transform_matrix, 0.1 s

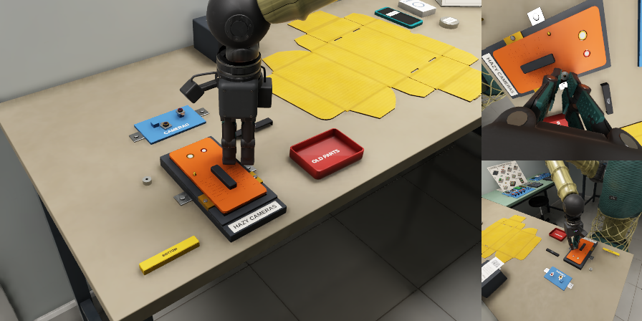R 738 35 49, 0 -1 -100, 87 -50 0, 14. Base. Camera 205 328 536, 67 -37 -64, -48 -88 1
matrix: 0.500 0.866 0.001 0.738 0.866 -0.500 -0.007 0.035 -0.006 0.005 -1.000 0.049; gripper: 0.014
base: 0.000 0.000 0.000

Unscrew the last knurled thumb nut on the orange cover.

matrix: 0.061 0.998 0.004 0.746 0.998 -0.061 -0.006 0.033 -0.005 0.005 -1.000 0.048; gripper: 0.008
